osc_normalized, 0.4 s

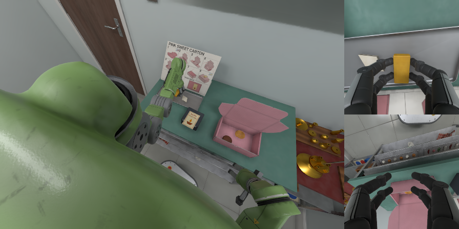R 304 -191 947, 37 0 -93, 0 100 0, 43, tips 19 -29 147, 18 30 147, -18 29 147, -18 -29 147. L 578 400 838, 0 0 -100, -10 99 0, 30, tips 19 23 146, 18 -23 146, -18 -23 146, -18 23 146. Base. Camera 83 43 1551, 38 31 -87, 64 -77 0

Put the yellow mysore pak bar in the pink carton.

[0.001, 0.002, 0.000, 0.000, 0.000, 0.000, 0.33, 0.000, 0.000, 0.000, 0.000, 0.000, 0.000, 0.000, 0.000, 0.000, 0.000, 0.000, 0.000, -0.030, -0.092, 0.372, 0.000, 0.000, 0.000, 0.75, 0.000, 0.000, 0.000, 0.000, 0.000, 0.000, 0.000, 0.000, 0.000, 0.000, 0.000, 0.000, 0.000, 0.000, 0.000]
